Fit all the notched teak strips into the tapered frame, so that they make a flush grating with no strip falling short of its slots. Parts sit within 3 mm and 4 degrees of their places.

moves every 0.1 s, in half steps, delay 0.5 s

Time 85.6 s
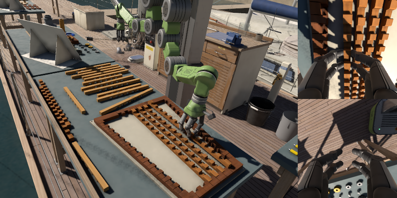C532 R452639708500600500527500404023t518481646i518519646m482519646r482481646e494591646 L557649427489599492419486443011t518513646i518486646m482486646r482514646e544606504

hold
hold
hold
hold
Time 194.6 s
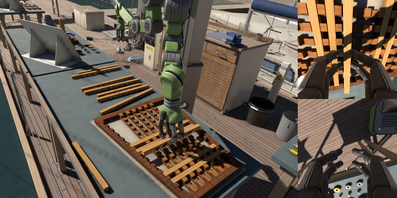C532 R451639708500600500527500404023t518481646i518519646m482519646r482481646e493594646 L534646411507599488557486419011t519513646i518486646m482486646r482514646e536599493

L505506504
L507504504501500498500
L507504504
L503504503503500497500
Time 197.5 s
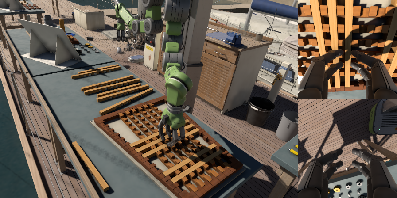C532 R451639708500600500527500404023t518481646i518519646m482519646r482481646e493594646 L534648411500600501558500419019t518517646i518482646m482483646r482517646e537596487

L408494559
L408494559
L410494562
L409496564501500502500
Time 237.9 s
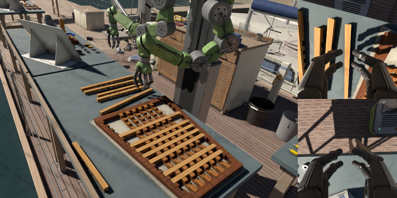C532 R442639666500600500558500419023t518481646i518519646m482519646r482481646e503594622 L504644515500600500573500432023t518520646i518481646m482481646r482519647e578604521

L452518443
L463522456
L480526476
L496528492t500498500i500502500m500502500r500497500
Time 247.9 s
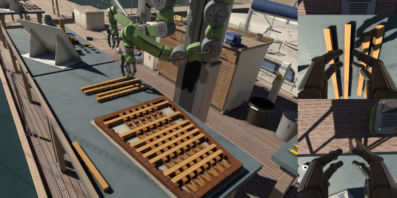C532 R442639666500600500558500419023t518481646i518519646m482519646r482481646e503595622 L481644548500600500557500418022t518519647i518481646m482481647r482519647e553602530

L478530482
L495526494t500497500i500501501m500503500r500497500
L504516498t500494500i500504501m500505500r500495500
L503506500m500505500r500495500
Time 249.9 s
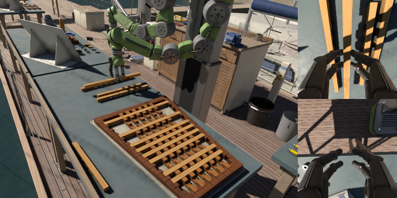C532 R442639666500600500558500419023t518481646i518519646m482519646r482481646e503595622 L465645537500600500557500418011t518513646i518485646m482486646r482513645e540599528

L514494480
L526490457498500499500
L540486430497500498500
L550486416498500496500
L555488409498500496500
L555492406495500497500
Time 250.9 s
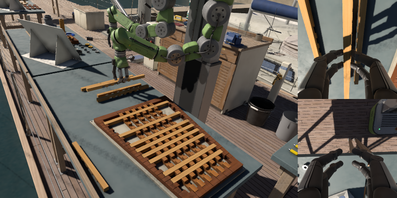C532 R442639666500600500558500419023t518481646i518519646m482519646r482481646e503595622 L473642522501600499557498418011t518513646i518485646m482486646r482513645e546599523

L559502407495500494500
L559504407
L560506410495500497500
L561508411495500497500
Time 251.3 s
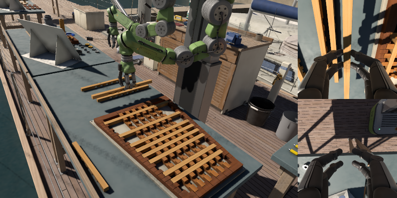C532 R442639666500600500558500419023t518481646i518519646m482519646r482481646e503594622 L484641503503600496557495418011t518513646i518485646m482486646r482513645e555598517

L560510413495500497500
L558514416495500497500
L549514432495500497500
L536510450i500538476m500537477r500465479
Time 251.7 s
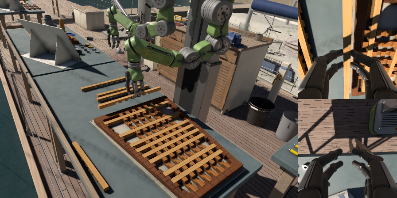C532 R442639666500600500558500419023t518481646i518519646m482519646r482481646e503594622 L496642484506600494557492418011t518513646i518485646m482486646r482513645e562598514

L520506472
hold
L503498500498500499500
hold
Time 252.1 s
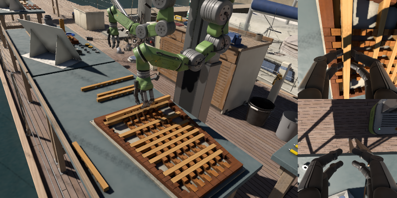C532 R442639666500600500558500419023t518481646i518519646m482519646r482481646e503594622 L507644468508599492557489418011t518513646i518485646m482486646r482513645e567599510

hold
L502500501
L502504501
L502508501
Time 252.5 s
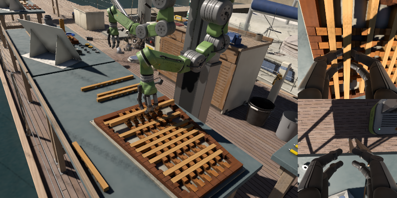C532 R442639666500600500558500419023t518481646i518519646m482519646r482481646e503594622 L512646461509599490557487419011t518513646i518485646m482486646r482513645e568600509

L502510501
L501510498
L500508497
L496504495499498502500
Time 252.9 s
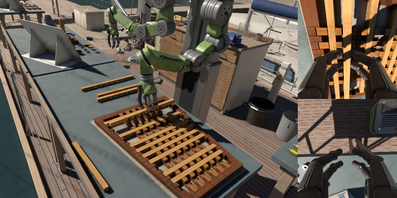C532 R442639666500600500558500419023t518481646i518519646m482519646r482481646e503594622 L512646461510599490557486419011t518513646i518485646m482486646r482513645e568600509

L496502495
L500504497498500503500
L502504501499500504500
L501504506502500504500
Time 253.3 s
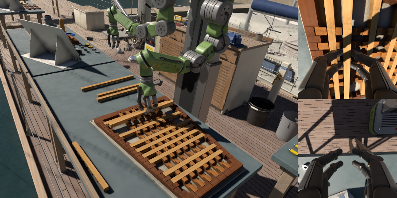C532 R442639666500600500558500419023t518481646i518519646m482519646r482481646e503594622 L511648461510599490557486419011t518513646i518485646m482486646r482513645e568601509

L502506504507500505500
L504508501513500509500
L506510499515500510500
L506510499513500509500
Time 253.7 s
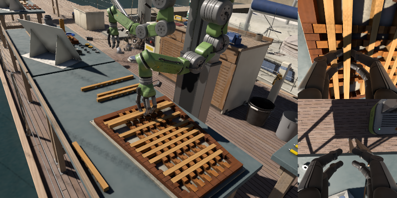C532 R442639666500600500558500419023t518481646i518519646m482519646r482481646e503594622 L510649460508599489557486419011t518513646i518485646m482486646r482513645e568602509

L504506498510500507500
hold
hold
Lt500475486i500537478m500536479r500466481
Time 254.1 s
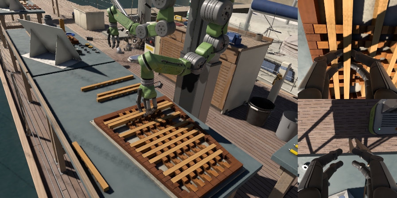C532 R442639666500600500558500419023t518481646i518519646m482519646r482481646e503594622 L511651461503600495558494419011t518513646i518485646m482486646r482513645e569603509

L502502501t500487495i500519492m500519492r500483493
L503502500t500501500i500501500m500501500r500499500
Li500499500m500499500r500501500
L504498498t500501500i500498500m500498500
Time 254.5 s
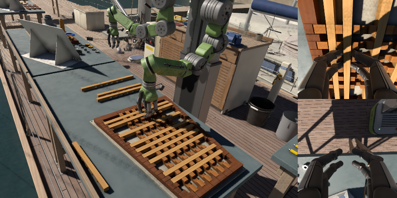C532 R442639666500600500558500419023t518481646i518519646m482519646r482481646e503594622 L511652460500600500558501418011t518513646i518485646m482486646r482513645e570603508

L504496498t500501499i500498499m500498499r500501499
L503490500t500502499i500497499m500497499r500502499
L499474504i500498500m500498500
L495458514r500501500
L480458542t500502501r500501501
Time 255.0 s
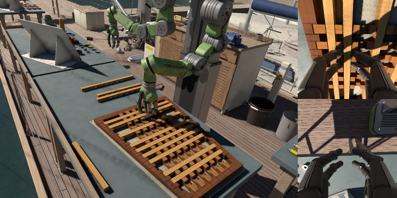C532 R442639666500600500558500419023t518481646i518519646m482519646r482481646e503594622 L511652460500600500558501418015t518515647i518484647m482485646r482516646e570604508

L463470572r500501501
L452480588r500501500
L451486593500498500500r500501500
L453490594
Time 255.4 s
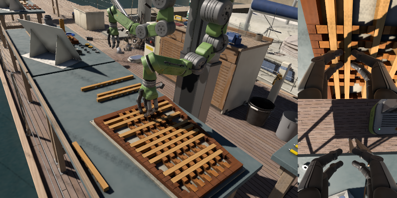C532 R442639666500600500558500419023t518481646i518519646m482519646r482481646e503594622 L510649461500600500558501418020t518517646i518481646m482482646r482517645e570603508

L454492595t500501500
L457494595
L461494595502498501500
L465496598
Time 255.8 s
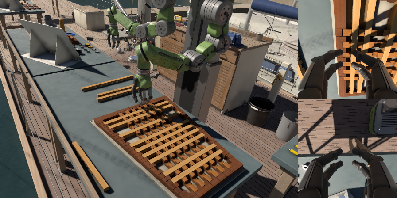C532 R442639666500600500558500419023t518481646i518519646m482519646r482481646e503594622 L502643476500600500558500418022t518519647i518481646m482481646r482518646e568600511

L466498599
L466498599
L466498599503498500500
L468500600
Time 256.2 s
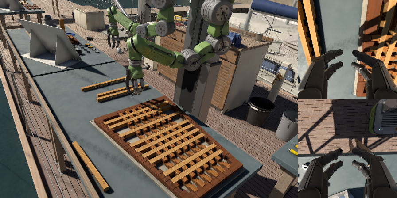C532 R442639666500600500558500419023t518481646i518519646m482519646r482481646e503594622 L492641496500600499559499419023t518520647i518481646m482481646r482519646e564601515

L468500600502498501500
L468504600
L466504599
L467508597
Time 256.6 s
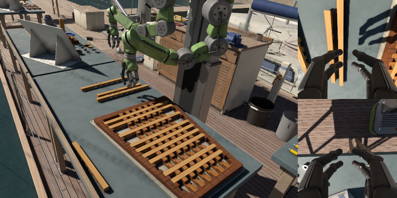C532 R442639666500600500558500419023t518481646i518519646m482519646r482481646e503594622 L486641514500600499559499420023t518520647i518481646m482481646r482519646e559601520

L470510594
L477510577502498501500
L483506554
L492502529
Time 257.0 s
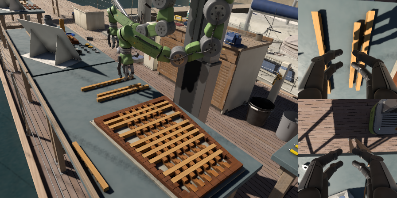C532 R442639666500600500558500419023t518481646i518519646m482519646r482481646e503594622 L477642538501600499560499420023t518520647i518481646m482481646r482519646e551601526

hold
hold
hold
L486504485e487510498
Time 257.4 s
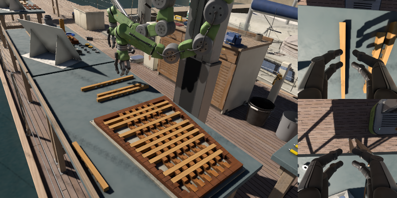C532 R442639666500600500558500419023t518481646i518519646m482519646r482481646e503594622 L471644556501600499561499421023t518520647i518481646m482481646r482519646e543600534

L468510472e473504493
L450514460e463490486
L441512453
L440516450
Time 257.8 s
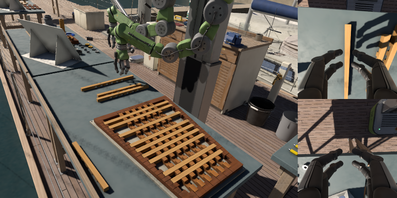C532 R442639666500600500558500419023t518481646i518519646m482519646r482481646e503594622 L470644559500600500561500421023t518520647i518481646m482481646r482519646e542600536

L442516451500500503500
L449520458
L462524468
L481526482
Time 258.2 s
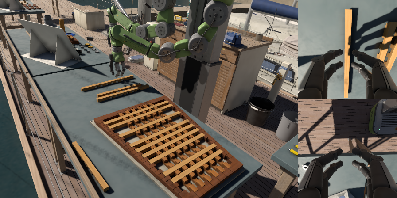C532 R442639666500600500558500419023t518481646i518519646m482519646r482481646e503595622 L462647552501600500561500421023t518520647i518481646m482481646r482519646e537600535

L495524494t500497500i500502500m500502500r500498500
L503516500t500495500i500505500m500504500r500496500
Lt500495500
Lt500495500i500505500m500504500r500496500
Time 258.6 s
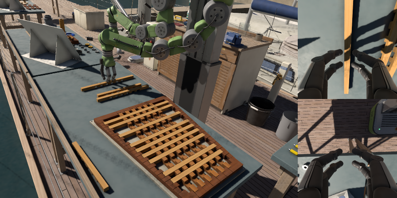C532 R442639666500600500558500419023t518481646i518519646m482519646r482481646e503595622 L450651543501600500561500421023t518520647i518481646m482481646r482519646e527595531

L503500500t501500500i500500499m500499500r500499500
Lt500490496i500515494m500514495r500486495
L503498500t500480490i500529485m500528486r500473486
L503486500t500472484i500538477m500538477r500463477
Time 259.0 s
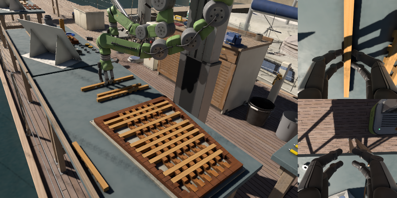C532 R442639666500600500558500419023t518481646i518519646m482519646r482481646e503595622 L448655542500600500561500421017t518516647i518483647m482483646r482517646e525595531

L503472500m500536478r500464478
L503460500t500474485i500536478
L503456500r500465479
L503460500
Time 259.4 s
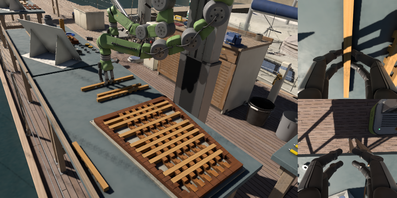C532 R442639666500600500558500419023t518481646i518519646m482519646r482481646e503595622 L448656542500600500561500421013t518514647i518485646m482485646r482514646e525595531

L503468500
L503482500
hold
hold
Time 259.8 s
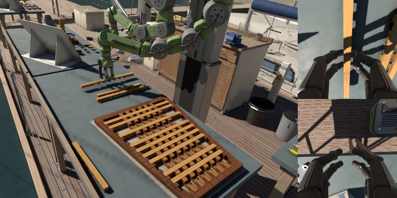C532 R442639666500600500558500419023t518481646i518519646m482519646r482481646e503595622 L448650542500600500561501421011t518513646i518486646m482486646r482513645e525594531

L515496479
L529492457498500499500
L540488433
L549486417497500498500
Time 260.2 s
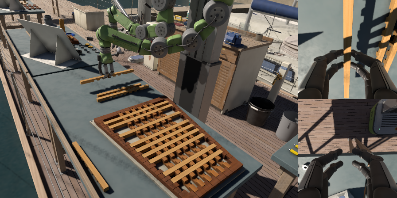C532 R442639666500600500558500419023t518481646i518519646m482519646r482481646e503595622 L448645542500600500561501421011t518513646i518486646m482486646r482513645e525592531

L555488409
L556490407495502497500
L556494407
L556496407495502497500
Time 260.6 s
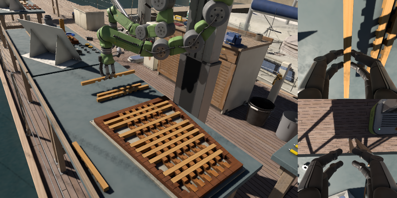C532 R442639666500600500558500419023t518481646i518519646m482519646r482481646e503595622 L452644536500600500561500421011t518513646i518486646m482486646r482513645e527594529

L556498407
L558498409496500495500
L559500407496500495500
L559500407495502497500
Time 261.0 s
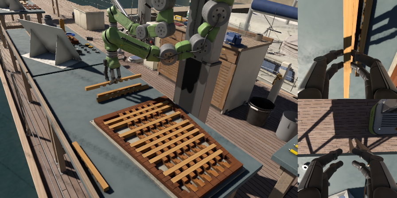C532 R442639666500600500558500419023t518481646i518519646m482519646r482481646e503595622 L463642517501600498560498420011t518513646i518486646m482486646r482513645e536598521

L560500410495502497500
L561502411495500497500
L561504411495500497500
L561504411
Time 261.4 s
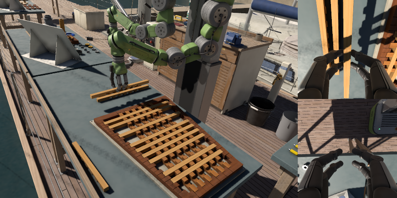C532 R442639666500600500558500419023t518481646i518519646m482519646r482481646e503595622 L474641498503600496560495420011t518513646i518486646m482486646r482513645e545600515

L561506411497500498500
L563508412495502497500
L562512414495502497500e522502479
L559512417e521500481
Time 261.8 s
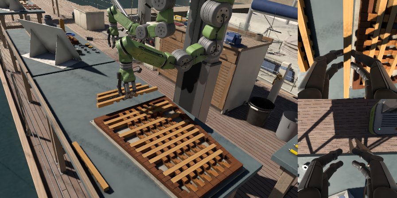C532 R442639666500600500558500419023t518481646i518519646m482519646r482481646e503595622 L486642479505600493559492420011t518513646i518486646m482486646r482513645e552600510

L550512433496500499500
L538510451
L521504474497500498500
hold
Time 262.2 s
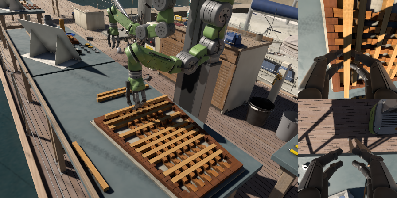C532 R442639666500600500558500419023t518481646i518519646m482519646r482481646e503595622 L499644461506599491558489420011t518513646i518486646m482486646r482513645e558602505

hold
hold
hold
hold
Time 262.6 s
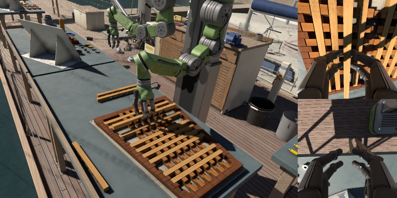C532 R442639666500600500558500419023t518481646i518519646m482519646r482481646e503595622 L508646448507599489558487420011t518513646i518486646m482486646r482513645e562602502

L503502500
L503506500
L501510498
L501510498
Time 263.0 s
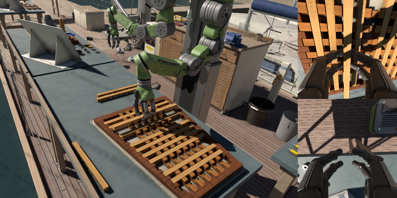C532 R442639666500600500558500419023t518481646i518519646m482519646r482481646e503595622 L508646447508599488558486420011t518513646i518486646m482486646r482513645e562602502

L503510500
L508506503
L511504505t500475487m501536478
L508502506503500500500
L503504502504500498500
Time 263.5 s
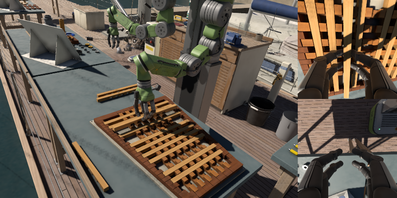C532 R442639666500600500558500419023t518481646i518519646m482519646r482481646e503595622 L508647447508599488558486420011t518513646i518486646m482486646r482513645e562603502

L500506503
L499506504503500502500
L502506501508500506500
L504508498513500509500
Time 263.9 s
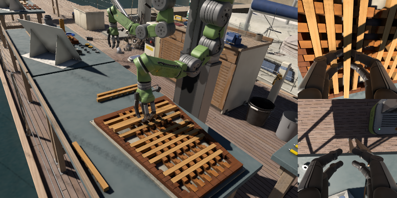C532 R442639666500600500558500419023t518481646i518519646m482519646r482481646e503595622 L508649448508599488558486420011t518513646i518486646m482486646r482513645e563604502

L505510496515500510500
L505510496512500511500
L504506498507500507500
hold
